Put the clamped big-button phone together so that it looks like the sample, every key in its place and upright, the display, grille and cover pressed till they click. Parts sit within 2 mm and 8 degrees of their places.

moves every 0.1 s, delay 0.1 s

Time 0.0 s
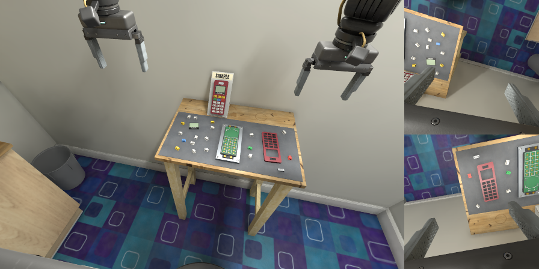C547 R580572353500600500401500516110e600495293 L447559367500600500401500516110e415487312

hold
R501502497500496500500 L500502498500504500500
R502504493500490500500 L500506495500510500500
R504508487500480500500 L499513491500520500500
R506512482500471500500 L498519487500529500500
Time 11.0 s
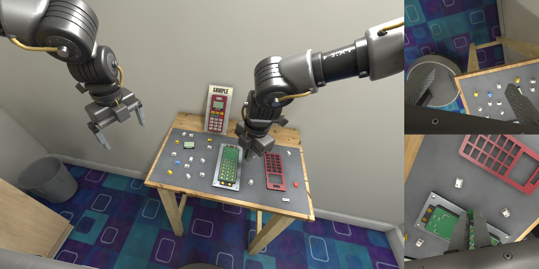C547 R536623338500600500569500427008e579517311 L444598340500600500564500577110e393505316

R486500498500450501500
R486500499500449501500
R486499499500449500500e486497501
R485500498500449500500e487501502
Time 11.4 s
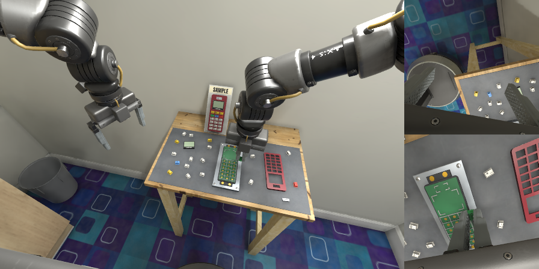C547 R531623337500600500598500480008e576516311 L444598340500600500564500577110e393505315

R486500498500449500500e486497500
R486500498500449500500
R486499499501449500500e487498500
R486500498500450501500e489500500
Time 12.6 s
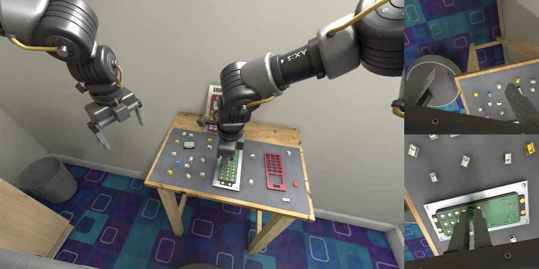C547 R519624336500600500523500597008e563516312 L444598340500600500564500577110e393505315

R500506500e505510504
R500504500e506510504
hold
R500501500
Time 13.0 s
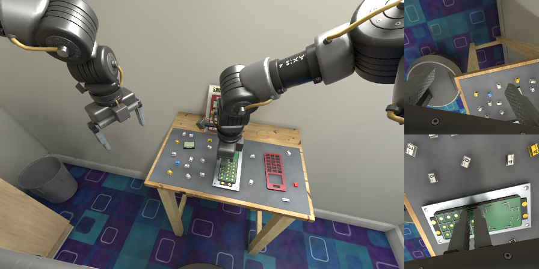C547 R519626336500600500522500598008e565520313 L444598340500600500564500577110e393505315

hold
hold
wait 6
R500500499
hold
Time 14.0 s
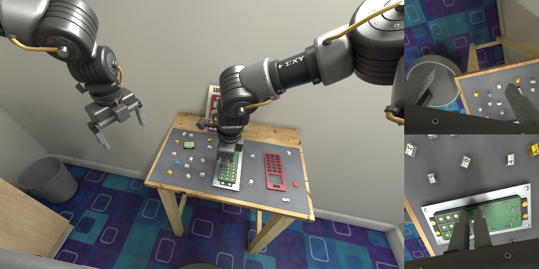C547 R519627336500600500522500598008e565520313 L444598340500600500564500577110e393505316

R500500499500500500510
hold
hold
hold
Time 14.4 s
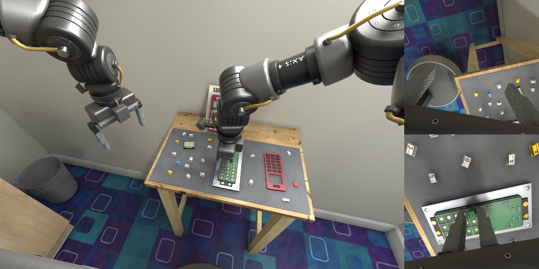C547 R519627336500600500522500598018e565520313 L444598340500600500564500577110e393505316

R501499500
R501497500
R502493500500501500500
R508489497500507500500
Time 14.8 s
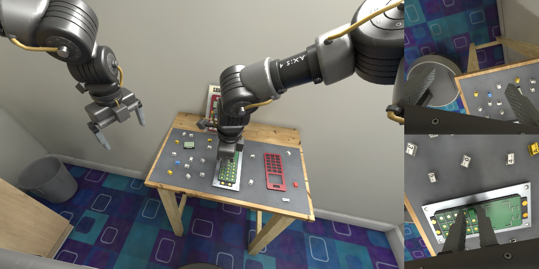C547 R519625336500600500522500597018e565519313 L444598340500600500564500577110e393505315

R518487494500514500500
R533491490500525500500
R545497487500534500500
R554500484500542500500
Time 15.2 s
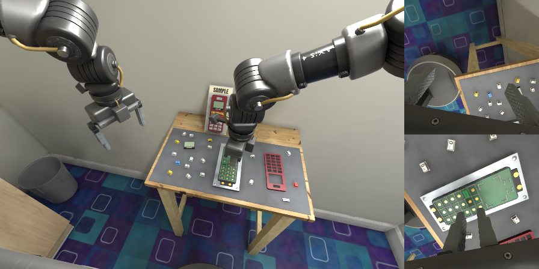C547 R531622332500600500552500586018e578517311 L444598341500600500564500577110e393505316

R559500482500546500500e559499486
R562500481500549500500e560501482
R561501481500548500500e558501478
R556508482499545500500
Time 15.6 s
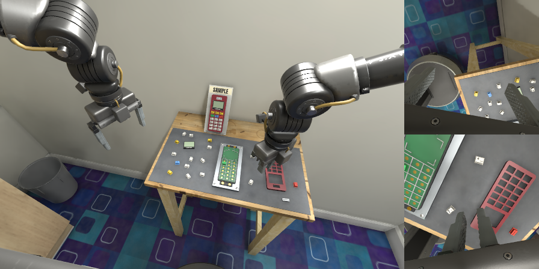C547 R555622325499600501593500536018e602518305 L444598341500600500564500577110e393505316

R549516484499539500500
R539518488499531499500
R530515491500524499500e531522488
R520510494500516499500e523518491
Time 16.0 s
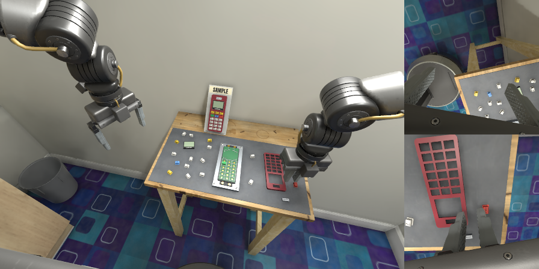C547 R571628320500600500600500491018e618524298 L444598340500600500564500577110e393505315

R513506496500510500500
R506502498
hold
hold
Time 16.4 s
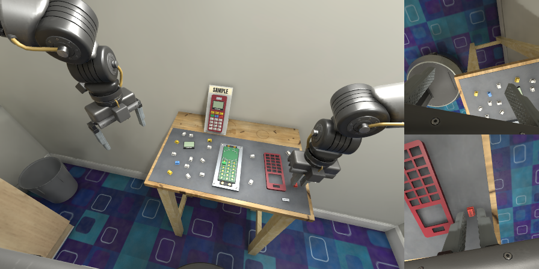C547 R575630318500600500598500482018e622527296 L444598340500600500564500577110e393505316

hold
hold
R500503501
R500505501
R500505500
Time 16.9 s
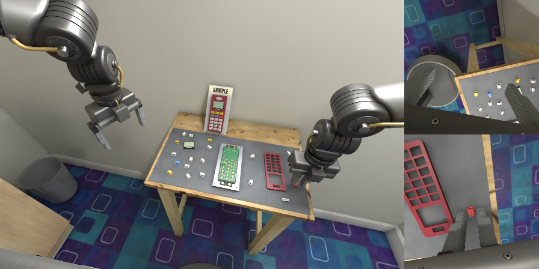C547 R575630319500600500598500482018e621528297 L444598341500600500564500577110e393505316

R500504500
hold
R500502500500500500491
hold
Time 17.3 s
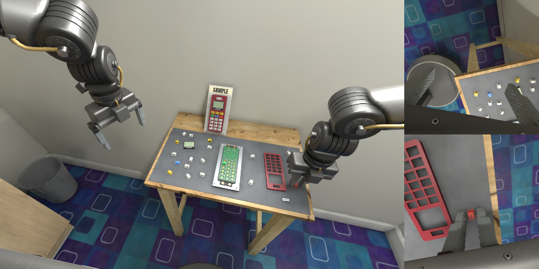C547 R575632319500600500598500482018e621529297 L444598340500600500564500577110e393505316

hold
hold
R500499499500500500497
R500496499
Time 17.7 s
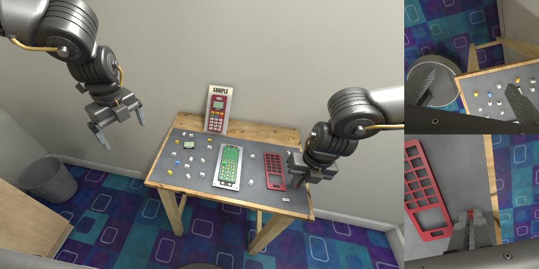C547 R575632319500600500598500482008e621529297 L444598340500600500564500577110e393505316

R499492500500501500500
R493485503500507500500
R484481505500515500500
R472481509500526500500
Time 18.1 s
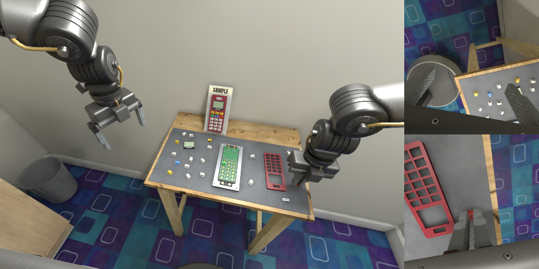C547 R574629319500600500598500479008e621527297 L444598340500600500564500577110e393505316

R462485512500536500500
R454492515500545499500e458497524
R449498516500549500500e454502525
R447500516500551500500e452507524
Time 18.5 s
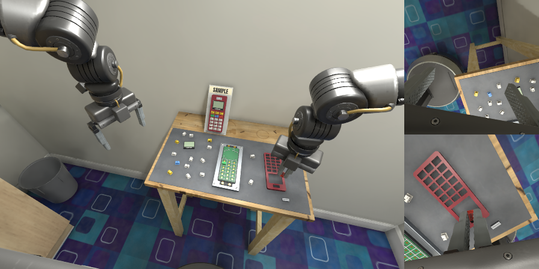C547 R560623324500600500578500437008e610524303 L444598341500600500564500577110e393505316

R447499516500551500500e454509521
R452500514500547500500e457509517
R458500513500542500500e463509513
R467502510500533500500e471510510
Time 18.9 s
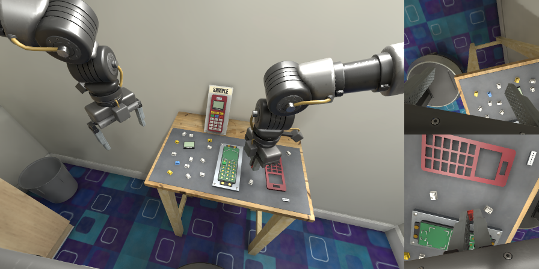C547 R538623330501600500513500401008e588528313 L444598340500600500564500577110e393505315

R474503508501525501500e477508507
R483503505501517501500
R490503503500510500500
R495504502500505500500
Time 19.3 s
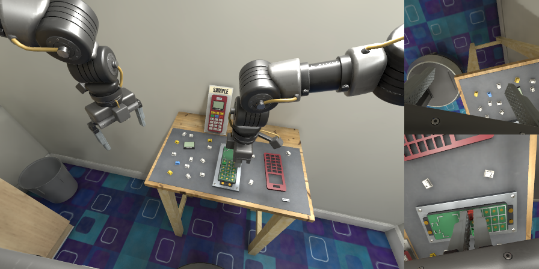C547 R528624333500600500480500402008e580530315 L444598340500600500564500577110e393505316

R499506501
R500505500
R500504500
R500502500
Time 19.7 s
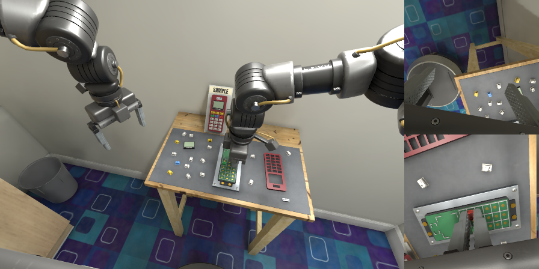C547 R527626334500600500478500403008e580532315 L444598340500600500564500577110e393505315

hold
hold
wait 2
R500500500500500500510
hold
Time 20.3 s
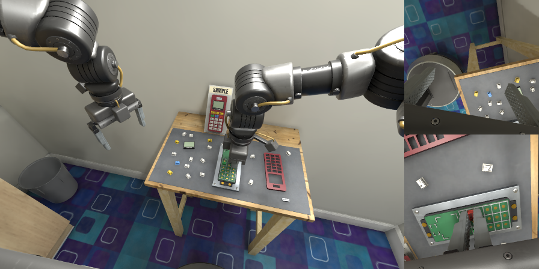C547 R527626334500600500478500402008e580532315 L444598340500600500564500577110e393505316

hold
hold
R500498499
R500496499
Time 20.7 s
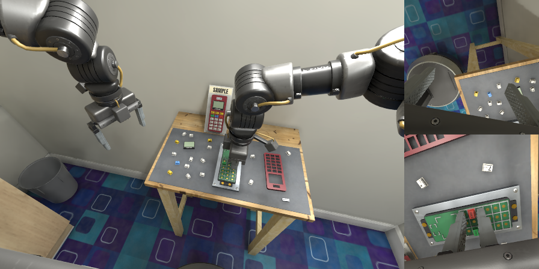C547 R527626334500600500478500402018e580532315 L444598340500600500564500577110e393505316

R503492501500497500500
R508488503500491500500
R516488505500481500500
R525494507500471500500
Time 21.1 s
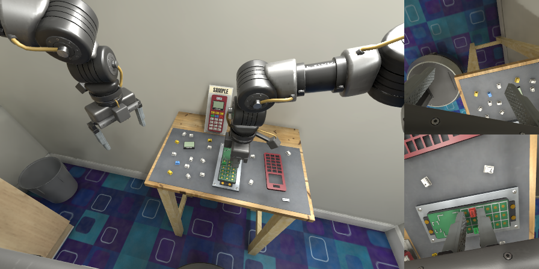C547 R529623334500600500486500401018e582529314 L444598340500600500564500577110e393505316

R532499510500463500500
R538500512500458500500e524489491
R540499512500455500500e524488490
R540499511500453500500e522489490
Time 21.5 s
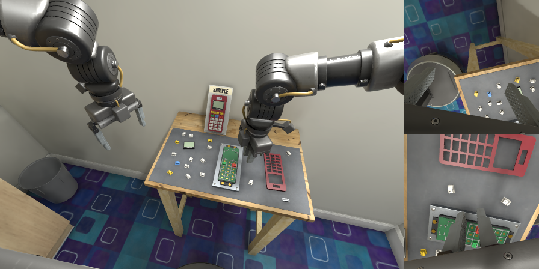C547 R540622338500600500530500405018e589526312 L444598340500600500564500577110e393505315

R540500512500453500500e521490490
R540500512500453500500
R540502513500453500500
R540505512500453500500e522504492
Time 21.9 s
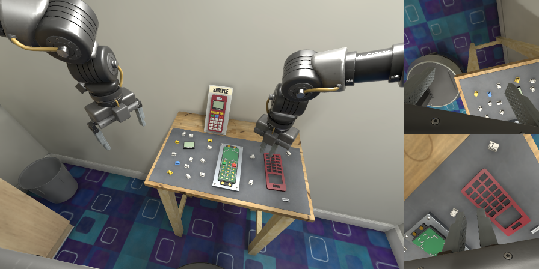C547 R558622343500600500586500449018e599522307 L444598340500600500564500577110e393505316

R538509512501455500500e523512494
R535513510501460500500e520517496
R529514509500466500500e516520498
R522513506500474500500e512516498
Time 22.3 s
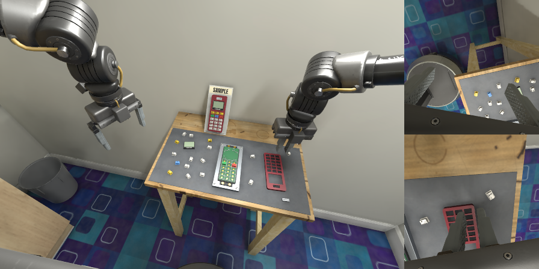C547 R573626348500600500600500506018e607527305 L444598340500600500564500577110e393505316

R516510505500481500500e507509499
R510506503500488500500
R505502501500493499500
R502501500
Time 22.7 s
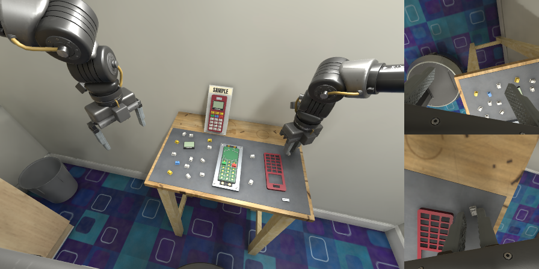C547 R579630350500600500596501530018e609530305 L444598341500600500564500577110e393505316

hold
hold
R500502500500501501500
R500505501500502501500
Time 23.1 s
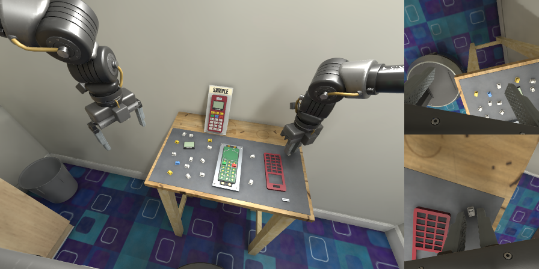C547 R579630350500600500595500531018e609530305 L444598340500600500564500577110e393505316

R500506501
R499504500
R500502500
R500501500501500500491
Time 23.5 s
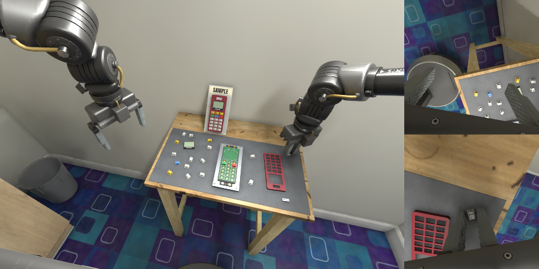C547 R579632350500600500596501529018e609531305 L444598340500600500564500577110e393505315

hold
hold
hold
R500499500500500499497
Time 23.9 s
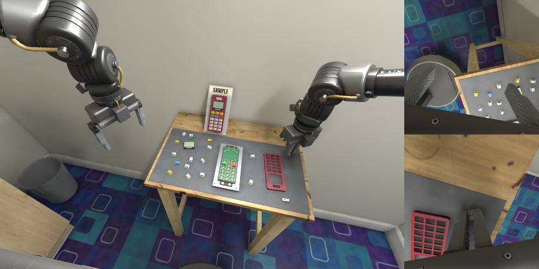C547 R579632350499600500596500529009e610532305 L444598340500600500564500577110e393505316

R500496500
R498492499500499500500
R490486497500496500500
R480481494500490500500
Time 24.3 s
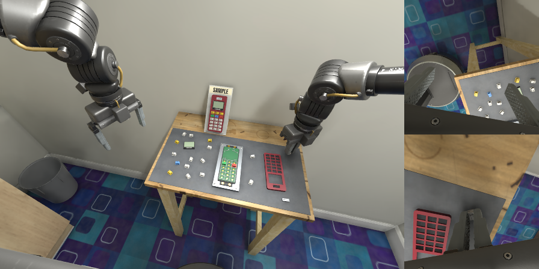C547 R578629350500600500595500531008e609530305 L444598340500600500564500577110e393505316

R465481490499483500500
R452485486499476500500
R441492483500471500500
R435497481500468500500
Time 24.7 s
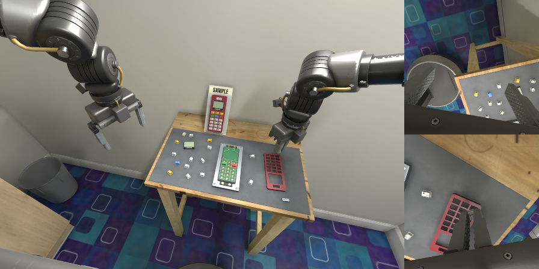C547 R560623345500600500581500559008e600524308 L444598340500600500564500577110e393505316

R433499481500467500500e453492513
R433500480500467500500e449491511
R438500482500470500500e452495509
R447500484499474500500e458497506
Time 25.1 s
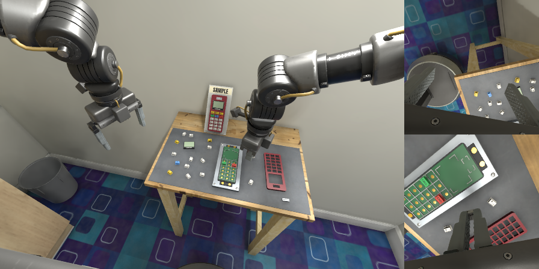C547 R534623337501600501548499588008e581521312 L444598340500600500564500577110e393505316

R457501488499479501500
R468503491500484501500
R479503494500489501500
R487503496500493500500
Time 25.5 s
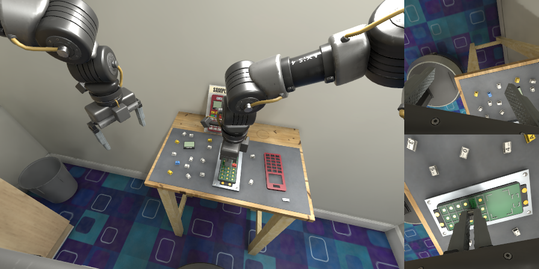C547 R520624333500600500525500597008e569521314 L444598340500600500564500577110e393505315

R494504498
R498506499
R500506500
R501504500
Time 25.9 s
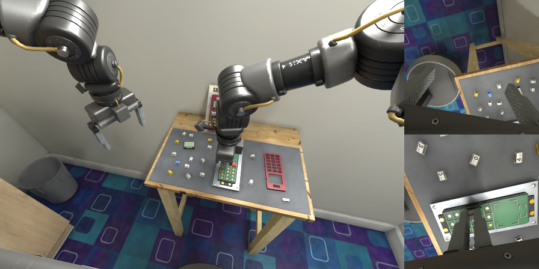C547 R518626333500600500522500598008e567523314 L444598340500600500564500577110e393505315

hold
R500501500
hold
R500500500
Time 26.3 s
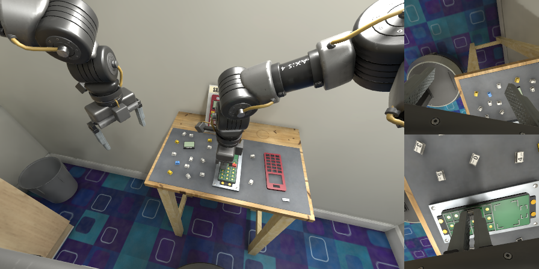C547 R518626333500600500522500597008e567523314 L444598340500600500564500577110e393505315

hold
hold
hold
R500500500500500500510
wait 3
